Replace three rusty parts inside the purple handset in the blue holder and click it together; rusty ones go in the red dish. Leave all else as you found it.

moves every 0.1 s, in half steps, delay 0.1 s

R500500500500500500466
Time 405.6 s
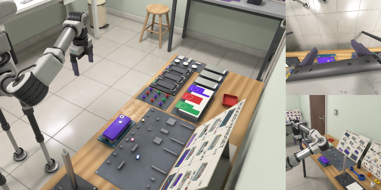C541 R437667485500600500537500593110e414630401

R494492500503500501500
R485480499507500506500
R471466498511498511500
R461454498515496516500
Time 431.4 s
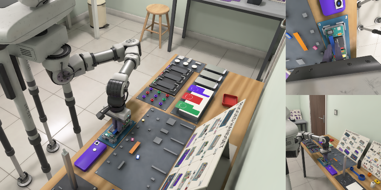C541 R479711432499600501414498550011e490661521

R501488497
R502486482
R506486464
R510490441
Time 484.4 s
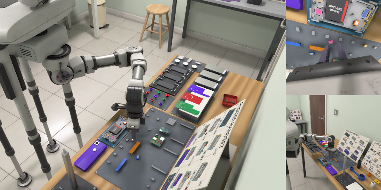C541 R497714425499600501506499600024e493667514

hold
hold
hold
R501508497500502500500
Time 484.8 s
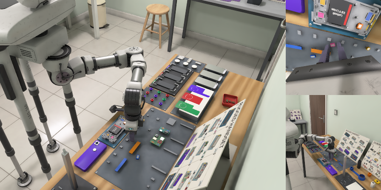C541 R495715425499600501506499600024e494668514

R500516496
R500518496
R501514497
R500510500
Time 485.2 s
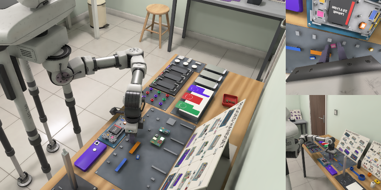C541 R496718424499600501507499600024e494669514

R500506500
hold
hold
R500500500500500500475
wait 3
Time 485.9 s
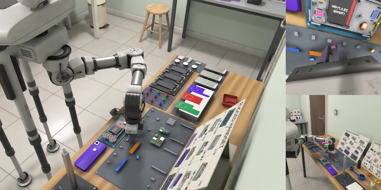C541 R496719424499600501507499600024e494670514

hold
hold
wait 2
R500490500
R500478500
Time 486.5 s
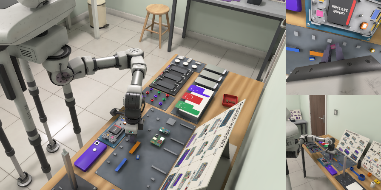C541 R496718424499600501507499600015e494669514

R508474504
R520476508503500501500
R533488513
R539500518
